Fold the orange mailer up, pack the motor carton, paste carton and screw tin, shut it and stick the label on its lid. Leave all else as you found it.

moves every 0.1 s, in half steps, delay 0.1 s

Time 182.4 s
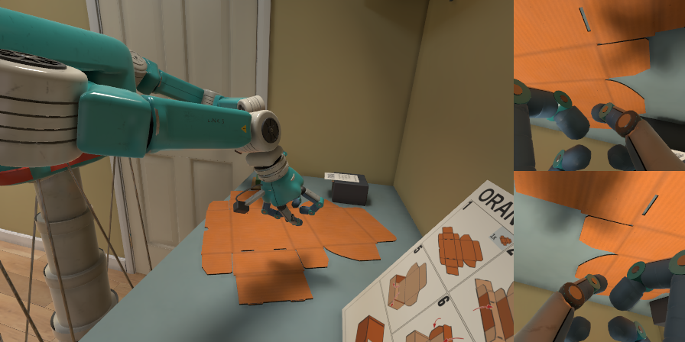C518 R521564368544587519528466590006t500500623i520500591m500520591r480500591e443504311 L515562448538590478448540575006t500500623i519500591m500481591r481500591e452515518

L484508518515502516500e508498491
L487504515511500512500e505498494
L490502512508500509500e504500495
R497496500 L491500508506502505500
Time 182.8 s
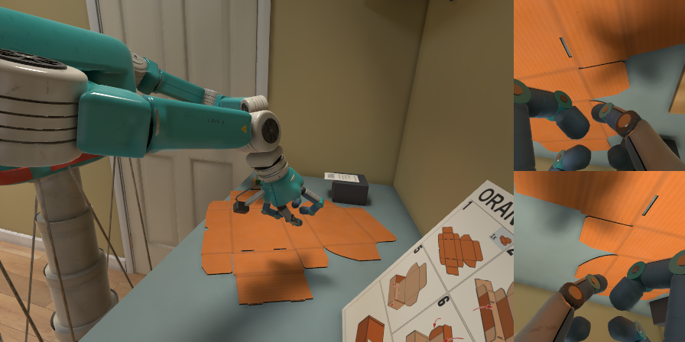C518 R521564368544587519528466590006t500500623i520500591m500520591r480500591e443504311 L512564452527595487444526579006t500500623i519500591m500481591r481500591e453515516

hold
hold
hold
hold
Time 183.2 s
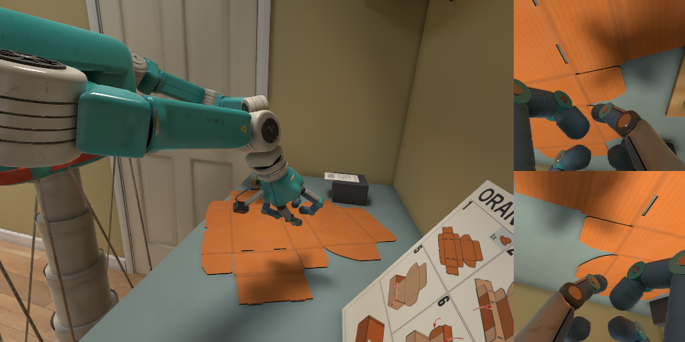C518 R521564368544587519528466590006t500500623i520500591m500520591r480500591e443504311 L511564452526596489445524580006t500500623i519500591m500481591r481500591e453515516

L500496500
L499494502
L497494500
hold
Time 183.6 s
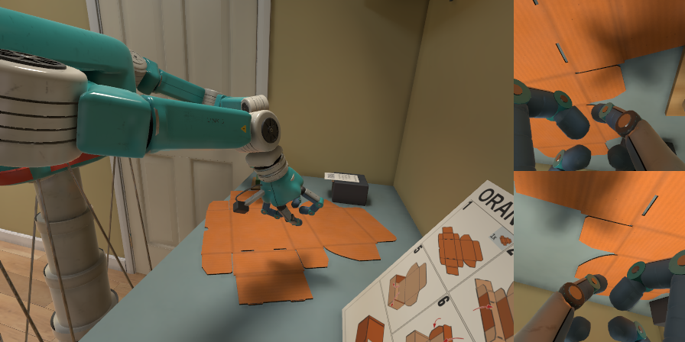C518 R521564368544587519528466590006t500500623i520500591m500520591r480500591e443504311 L512564452526596489445524580006t500500623i519500591m500481591r481500591e453514516

L497496500
hold
hold
R505518488494494498500 L504518511504506501500
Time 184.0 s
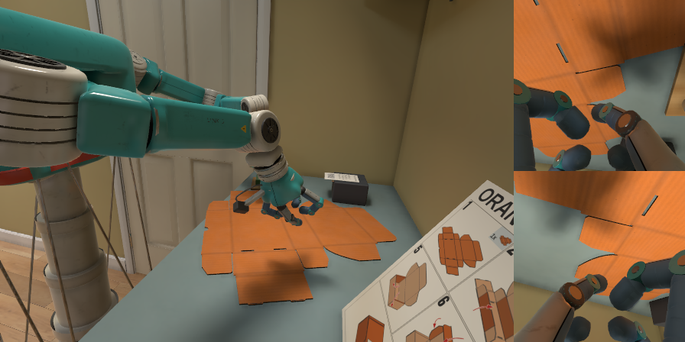C518 R521564368544587519528466590006t500500623i520500591m500520591r480500591e443504311 L511564452526596489445524580006t500500623i519500591m500481591r481500591e453514516

R515550473483486496500 L510548525513518501500
R523570464478482494500 L517566533518526500500
R526570461477480493500 L517568536520526499500
R523564467481482494500 L515562529514520499500
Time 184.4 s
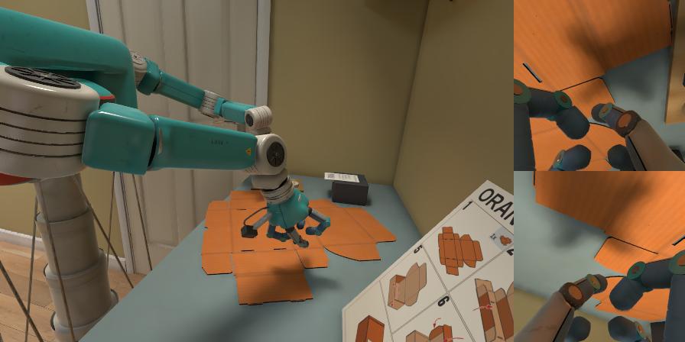C518 R525575361545588513517477596006t500500623i520500591m500520591r480500591e443508315 L514575458524597496456515589006t500500623i519500591m500481591r481500591e453516515

R521554481487488497500 L516552519508512499500
R515544492 L513542509
R507534498 L506534502
R500522500 L500520500500500500500
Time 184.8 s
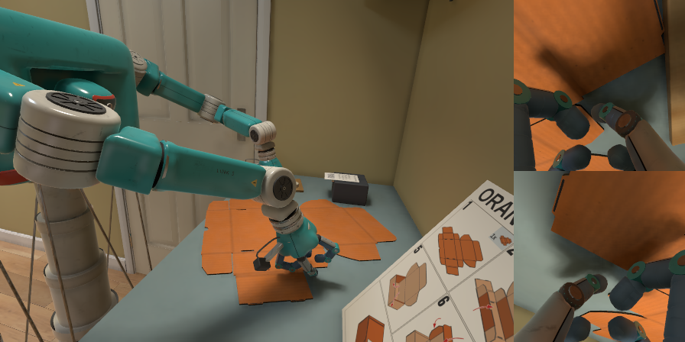C518 R529587357545589509509485598006t500500623i520500591m500520591r480500591e443514324 L518587462524597499463510593006t500500623i519500591m500481591r481500591e453520512

R499506502 L498506499
hold
R497504503500500500500t500498501 L498502499t500501501
hold
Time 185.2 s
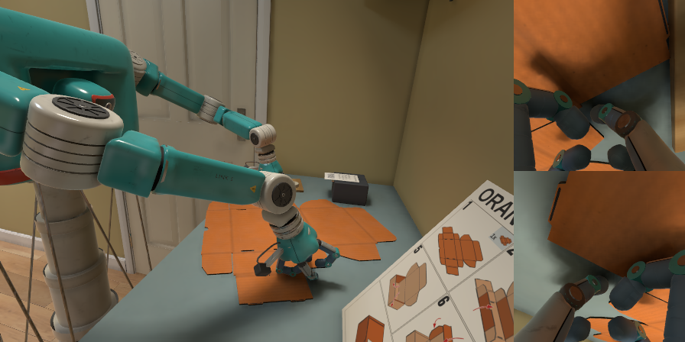C518 R529589357546588509509485598005t500501623i520500591m500520591r480500591e442516327 L518588462524597499464510593005t500499622i519500591m500481591r481500591e453521511

Lt500502502
R492500503t500497501 L494502492
R483498501t500497502 L484500481
R472498489503508505500e497492458 L482502471497498503500
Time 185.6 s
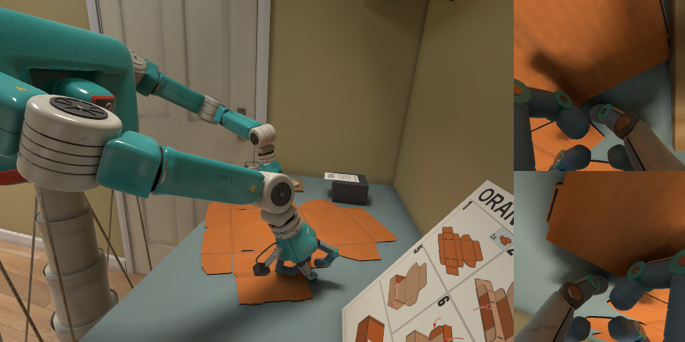C518 R529589358546588509509485598005t500501623i520500591m500520591r480500591e442516325 L518588461525597499464510593005t500499623i519500591m500481591r481500591e453521511

R461498474509522511500t500497502e496490449 L489502467493492502500t500503501
R461498469512530513500 L498502466490488502500
R464500469512534516500 L501504469489488504500
R464500469512534516500 L502504467489488506500
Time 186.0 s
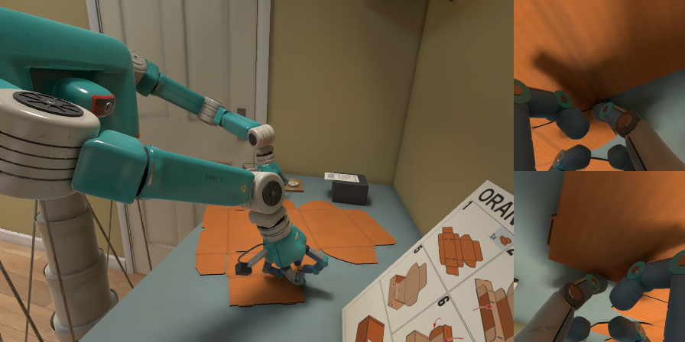C518 R521589353541591508527479594006t500500623i520500591m500520591r480500591e441514316 L516588455523597496458514590007t500501624i519500591m500481591r481500591e454523509

R465498470512532513500 L503504466490488505500
R465498470512534513500 L505504464489488504500
R465498470512534516500 L503504466489488506500t500501501
R467498471512534516500t500497501 L502504464489488506500
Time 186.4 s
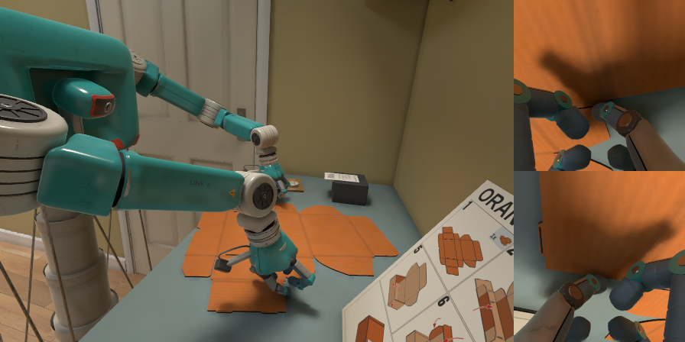C518 R513589346534594507552475582006t500500623i520500591m500520591r480500591e438514307 L517588449521597491449518584006t500501623i519500591m500481591r481500591e455524505

R467498471511534515500t500497501 L503504466490488505500
R468498475511530512500 L502504470493490505500
R476498482508522509500 L501504474493492505500
R483498486505518507500 L498504477493494505500
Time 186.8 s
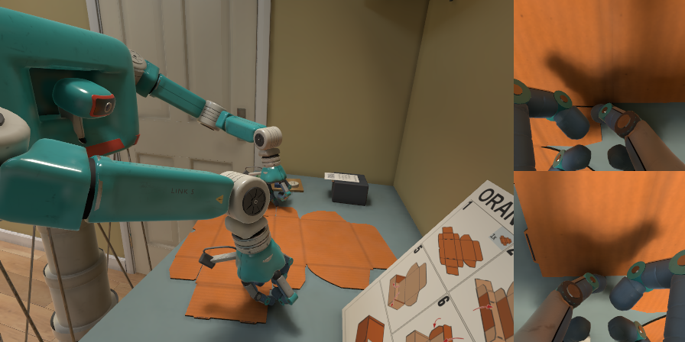C518 R506589341526596509572474564007t500499623i520500591m500520591r480500591e435515300 L518588443518598487442521579005t500499623i519500591m500481591r481500591e457526500

R482498487505518507500 L500504479495494503500
R482498487505516507500 L500502479496494505500
R483498486506516508500t500499501 L500502479496494505500
R483498486506518508500 L499504480496494505500
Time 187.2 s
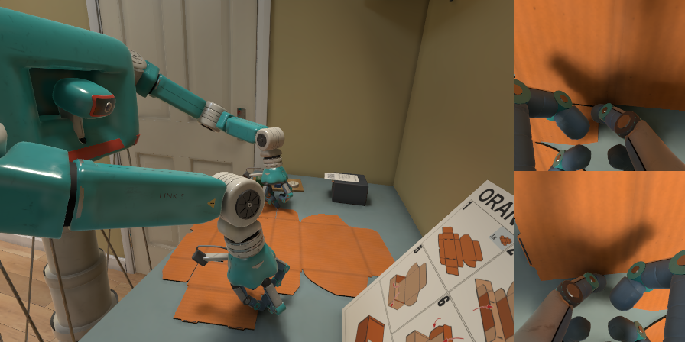C518 R502589338523597509581476554007t500499623i520500591m500520591r480500591e432515296 L519588439516598485438522575005t500499623i519500591m500481591r481500591e458526497

R482498487505518507500 L499502480496494505500
R494496489508518507500t500499501e497496492 L506500490493488505500
R512492495512522508500 L519496506489480509500t500503502
R524488500513526506500 L530494518488474511500
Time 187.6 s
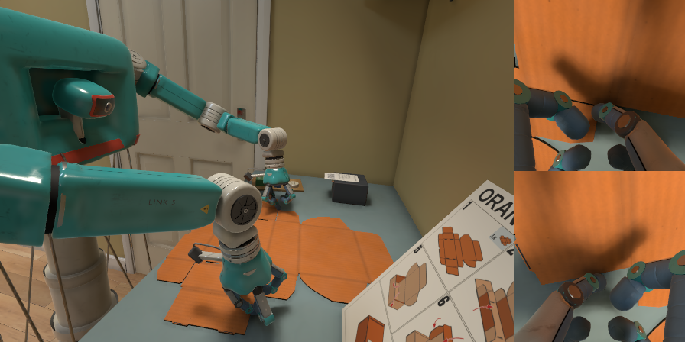C518 R500588335519598512589478540008t500499624i520500591m500520591r480500591e431515293 L520588437513597482432522570006t500500623i519500591m500481591r481500591e458527494

R524490503515528507500t500501499 L531490519490472512500t500501500
R516492500512522505500t500502499 L518490513492478509500t500498499
R506496500
hold
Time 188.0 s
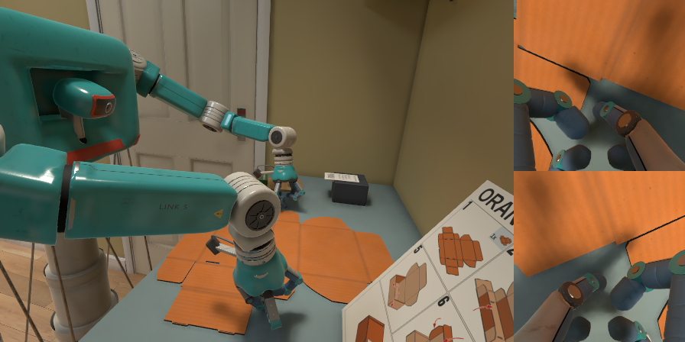C518 R505587335517597518595479522007t500499624i520500591m500520591r480500591e432516296 L525587440509597477419521555007t500501624i519500591m500481591r481500591e460526492

R499498502500500500500 L499498502500500500500
R498496499
R498496499
R502498504502508501500 L500498500499490502500
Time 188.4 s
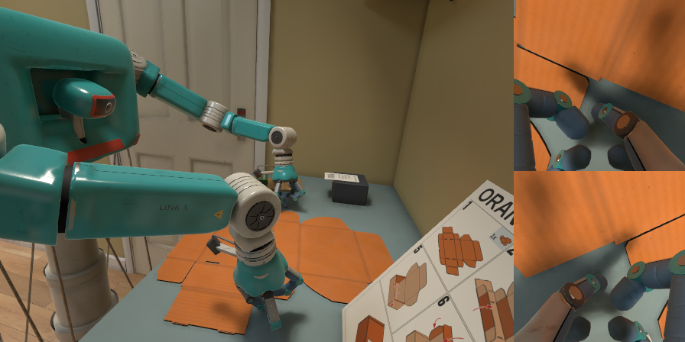C518 R505587335517597518595479521006t500500623i520500591m500520591r480500591e432516297 L525587440509597477419521555006t500500623i519500591m500481591r481500591e460526492

R507502514505522504500 L503500500498476506500
R510502519505532507500 L503504500496468507500
R509502521505534507500 L503504497496464507500
R506502521506534505500 L499502492498464509500
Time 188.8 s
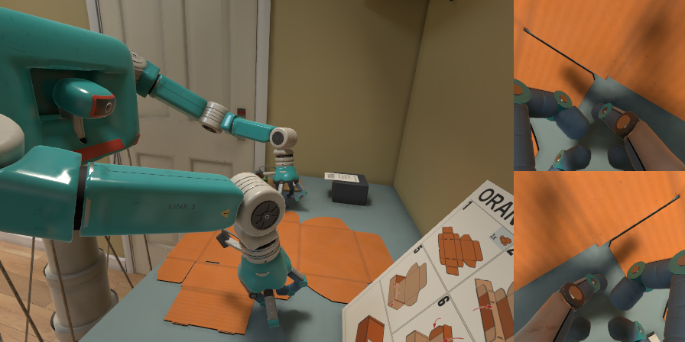C518 R507588338517597518598482504006t500500623i520500591m500520591r480500591e434517300 L526588440509597477410518539005t500500623i519500591m500481591r481500591e460526491

R504500522506534505500 L497498482498466509500
R503498521505526504500 L496498478498474506500
R501496520 L496498480
R499492513 L495494488t500502500
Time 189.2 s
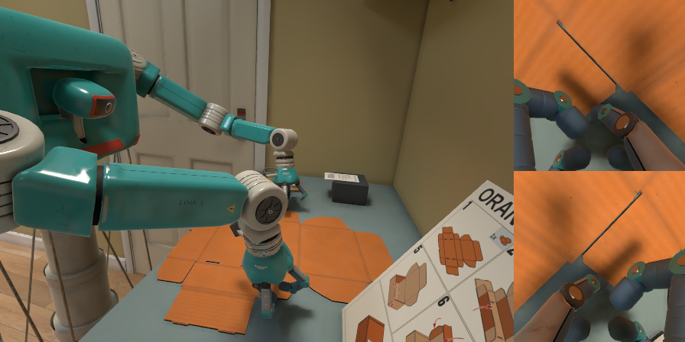C518 R508589342517597518597486482006t500500623i520500591m500520591r480500591e435518303 L526588437509597477402513517004t500499623i519500591m500481591r481500591e460528488

R499484513 L496486489
R501476514503498500500t500499500 L496476486496502499500t500503501
R500470516506498500500 L496470486494502500500
R500468521 L494468482
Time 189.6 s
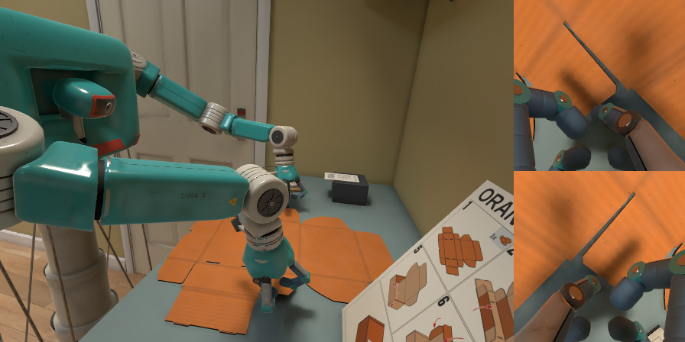C518 R508586343517597517597486481005t500501623i520500591m500520591r480500591e435517303 L526585437510597477402514517005t500499622i519500591m500481591r481500591e460527489

R502466523506498500500 L494466476494502500500e507488504
R504462532507496498500t500497501e511480502 L494462471
R506460539507496498500t500497502e510480506 L493462462494504500500
R506464545510496498500 L492466454490504502500
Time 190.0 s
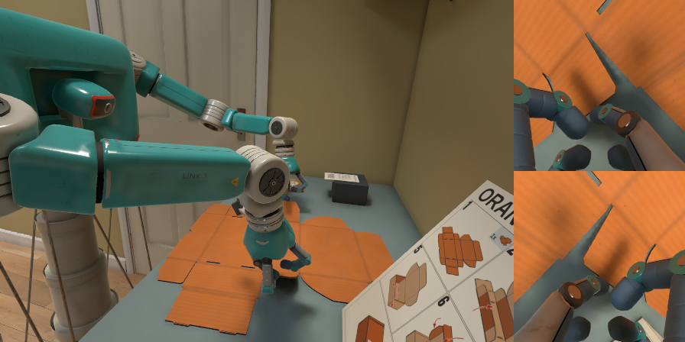C518 R509578347518596521597486482004t500502621i520500591m500520591r480500591e436514302 L525577433509596475402514516004t500498621i519500591m500481591r481500591e461524490

R506474548511498499500t500497502 L492472451487504502500
R508482549514498499500t500496503 L491482450485504503500
R508490549517496496500t500495503 L492490451482504503500t500504503
R508498546520496496500t500494503 L491500452482504503500
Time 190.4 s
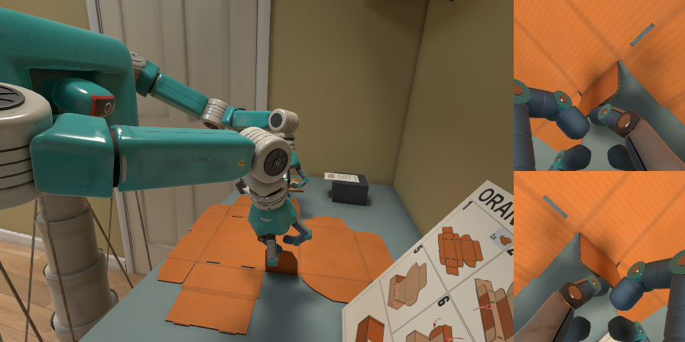C518 R511572357519594529597486482004t500502622i520500591m500520591r480500591e438512305 L523572423507593465402514517003t500497621i519500591m500481591r481500591e462524487

R508506546518496497500t500494503 L491508452482502503500t500505504
R506516545518496497500 L491518455480502504500t500506504
R504526541520496496500t500495503 L493526462480504504500t500506504
R502532534520498496500 L492528467482504503500
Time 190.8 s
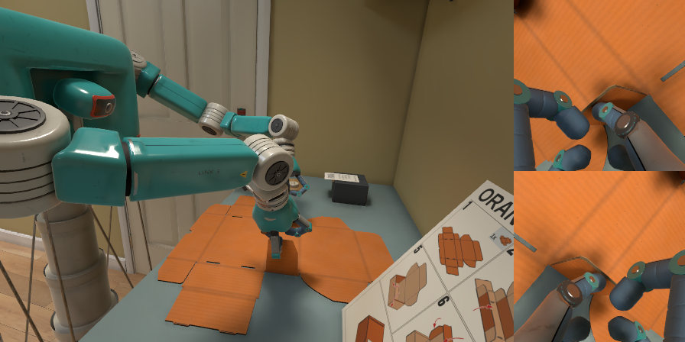C518 R513574367520588543597486482008t500498624i520500591m500520591r480500591e438516309 L521574413504588452402513517007t500501624i519500591m500481591r481500591e461527483

R500536527520498496500t500499501 L492534472482502503500
R501538520518496497500 L496538480482502503500
R502540513517496496500t500501500 L498540487482502503500
R501530508513500498500t500501500 L498530493486502501500t500500499
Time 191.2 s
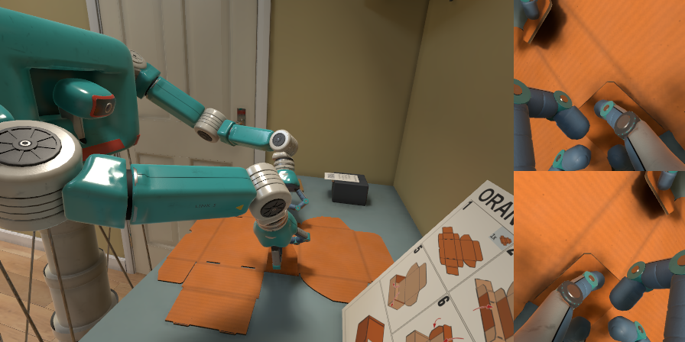C518 R513583372521581555598487482010t500497625i520500591m500520591r480500591e437523315 L520582407500580441402513517009t500503626i519500591m500481591r481500591e459532478

R497512503506500500500t500502499 L498512499
Lt500499499
R498498499 Lt500498499
Rt500501499
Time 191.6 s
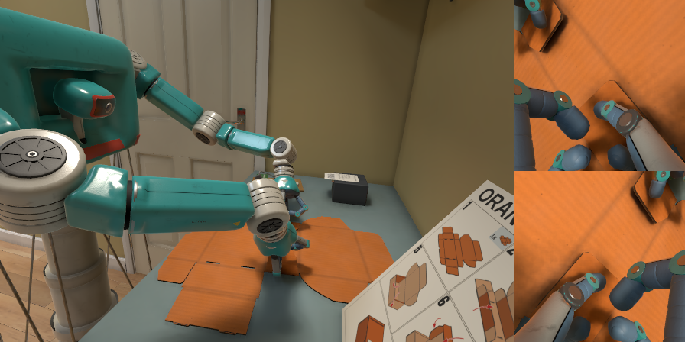C518 R513586373521578559597487482007t500499624i520500591m500520591r480500591e436526318 L520585406499578437402513517008t500503624i519500591m500481591r481500591e458534476

Rt500501499 Lt500498499
R498472496492502501500t500501499 L498472506508500499500
R493430486479502503500 L498430517522498496500t500498499
R483408467472504505500t500501500e514438438 L495408536529496494500
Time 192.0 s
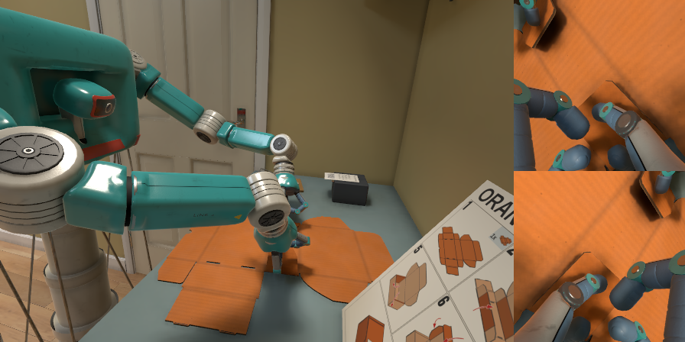C518 R513582372521581555597486482006t500500623i520500591m500520591r480500591e436525316 L520581408500581441402513518006t500500623i519500591m500481591r481500591e458533477

R468416446472504505500t500500501e505438427 L487416560528496495500
R455440429475502505500t500500501 L482440582525496498500t500501500
R448466420476502506500t500499500 L477468594523498498500t500501500
R441494415481502507500t500500499 L473494598520498499500
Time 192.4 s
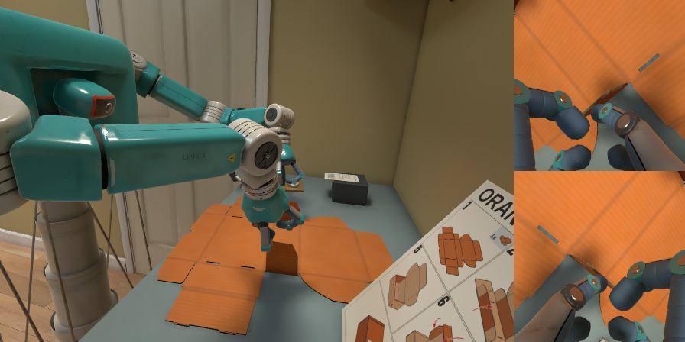C518 R506567359520591537597486482006t500500624i520500591m500520591r480500591e436513301 L518566423505591459402513517005t500500623i519500591m500481591r481500591e460526490

R440516416483502507500 L471514597517498502500e472494571
R440526416486502507500 L470526596514498502500e469494566
R440528416486502507500 L470530599514500502500
R440530419486502507500 L470530596516500500500
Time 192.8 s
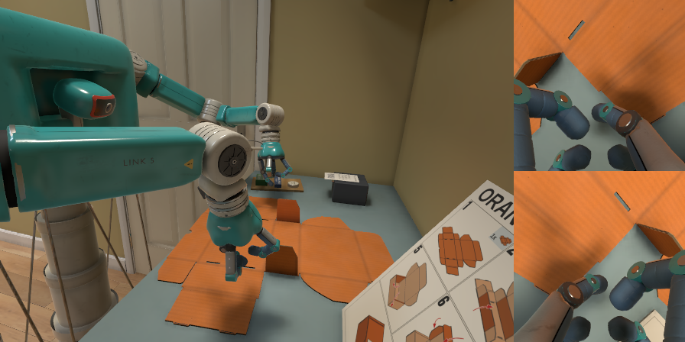C518 R493571340516596525598489482006t500500623i520500591m500520591r480500591e427511286 L512570445506595471402511517006t500500623i519500591m500481591r481500591e455524506

R442532420486500507500 L470532593517498502500
R447540436488500505500 L470540577514498502500
R455556461e470514479 L471554552
R470558482e482518493 L478558526
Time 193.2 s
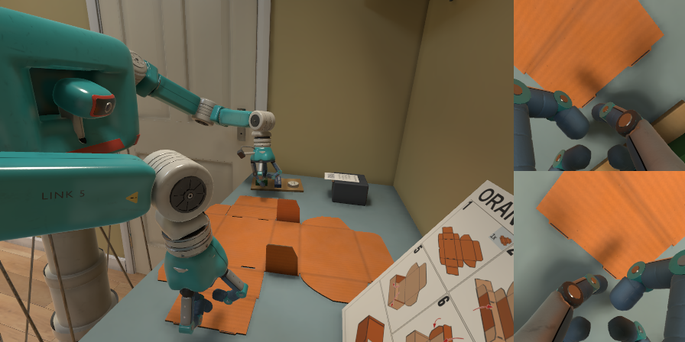C518 R480580325512598516598491482006t500500623i520500591m500520591r480500591e417511276 L506579463505598481402509517006t500500623i519500591m500481591r481500591e447524517

R487548494 L488550511
R497530500 L497530500
R499512502 L498512499
Lt500500501
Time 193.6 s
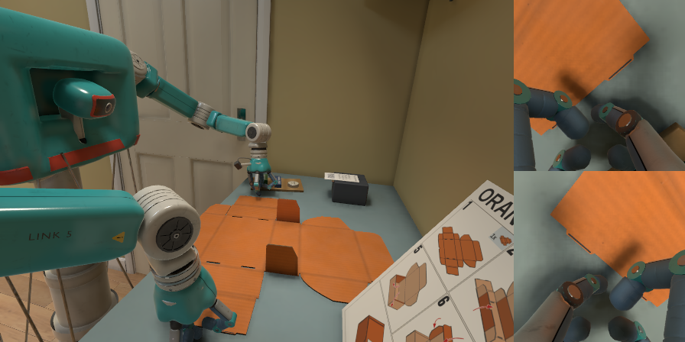C518 R478589323512598516598491482005t500501622i520500591m500520591r480500591e414515276 L504588465505598481402509517005t500499622i519500591m500481591r481500591e443528518

R500500500t500499501
Lt500501501
R502498507 L500502494t500502501
R507496517 L499500483
R507496522t500498501 L497498473t500503502
R504498520t500498501 L497498476
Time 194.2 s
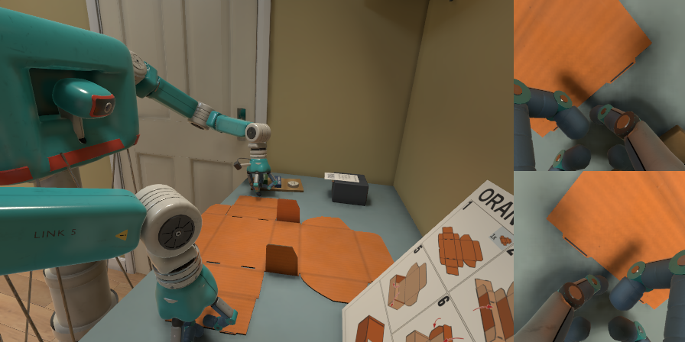C518 R478589325512598515598491482005t500501623i520500591m500520591r480500591e415515277 L504588464505598482402509517004t500498622i519500591m500481591r481500591e443528517

R501494514t500498501 L496496483497500500500
R501488511504498498500 L496490486t500504502
R501482514508498499500 L495482485493502502500
R500478516510498498500 L496476483489502501500
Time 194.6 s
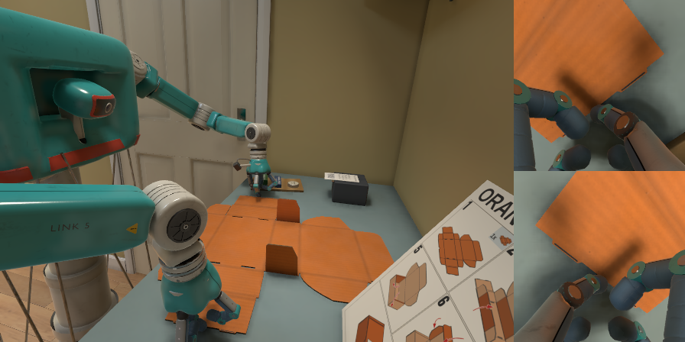C518 R479588326511598515598491482006t500500623i520500591m500520591r480500591e416515278 L504588462505598482402509517005t500499623i519500591m500481591r481500591e444529517

R501472520511498496500 L494474482487502502500t500503502
R502470523513498498500t500498502 L494472479487502502500
R503472524514498499500 L495472475487502502500
R503472527514498496500t500497502 L495472472487502502500
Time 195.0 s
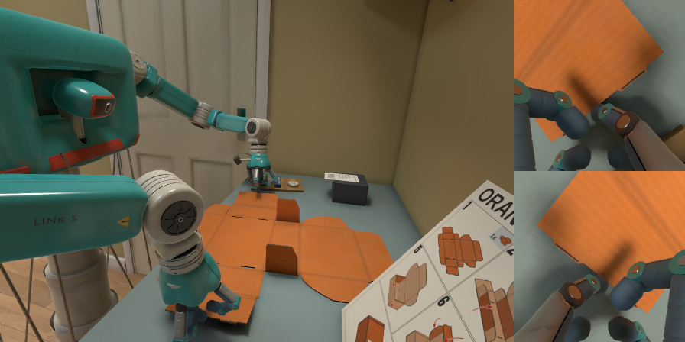C518 R479583327512597520598492482005t500501622i520500591m500520591r480500591e415514276 L504583461504597476402508517005t500499623i519500591m500481591r481500591e443527518

R505472531514498496500t500496502 L495472469485502503500
R505474534515496497500 L495476466483502501500t500505502
R507478535515496497500 L496480465485502503500
R507482535514498499500t500494503 L496482462486502504500t500506503
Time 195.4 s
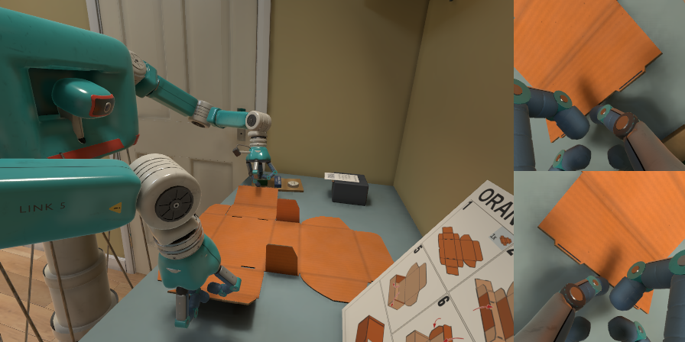C518 R479577331514595529598491482004t500502622i520500591m500520591r480500591e414512275 L503576458503595468402509517004t500498622i519500591m500481591r481500591e443526519

R507486535514498499500 L496484462486502504500
R508490533515498497500t500493504 L496490462486502504500t500506504
R507492535513500498500 L496492465487502502500t500507504
R505494534511500499500t500493504 L495494464489502501500
